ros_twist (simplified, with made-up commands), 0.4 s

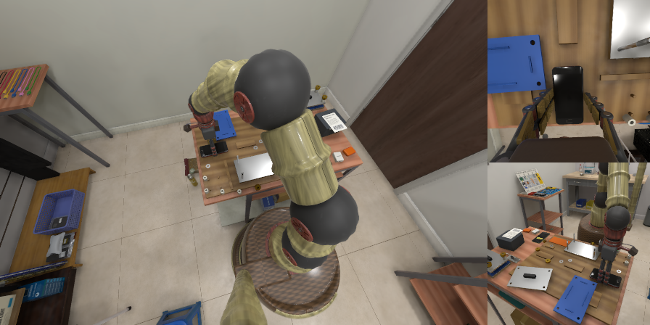R 531 225 44, 0 -1 -100, -100 -6 0, 67. Camera 40 180 761, 46 -10 -88, -21 -98 0

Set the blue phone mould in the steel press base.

twist: {linear: {x: 0.000, y: 0.001, z: 0.018}, angular: {x: 0.00, y: 0.00, z: 0.00}}
gripper: {position: 0.080}
